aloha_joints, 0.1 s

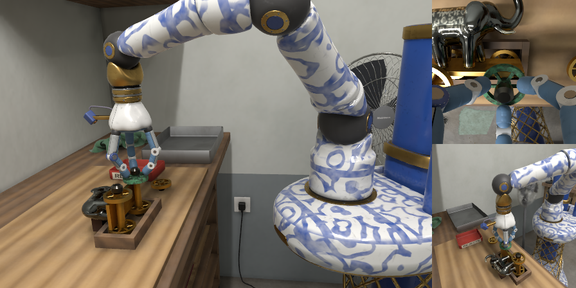R joints -37 46 -75 96 47 75 96, 520 -92 131, 1 1 -100, -80 -60 -1, 33, tips 0 -25 147, 21 13 146, -21 12 147. Torso joints 508. Base. Camera 512 614 378, -24 -93 -28, -97 26 -3
[-0.639, 0.807, -1.302, 1.677, 0.817, 1.304, 1.667, 0.23, 0.000, -0.025, 0.147, 0.021, 0.013, 0.146, -0.021, 0.012, 0.147, 0.508, 0.000, 0.000, 0.000]

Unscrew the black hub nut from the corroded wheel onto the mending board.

[-0.663, 0.893, -1.394, 1.676, 0.904, 1.367, 2.108, 0.22, 0.000, -0.023, 0.147, 0.021, 0.012, 0.146, -0.019, 0.011, 0.147, 0.509, 0.000, 0.000, 0.000]
